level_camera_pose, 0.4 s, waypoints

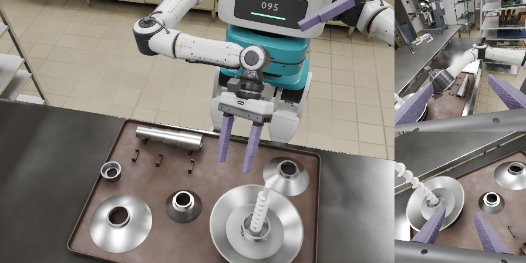R 86 775 500, -18 76 -63, -74 32 60, 68. L 219 496 745, -86 49 -16, -18 1 98, 128. Camera 948, -1 79 61, 100 1 0
R522694375482576437426532560068 L555624436414549484482501598128

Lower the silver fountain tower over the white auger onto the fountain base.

R505697392499588452456543579068
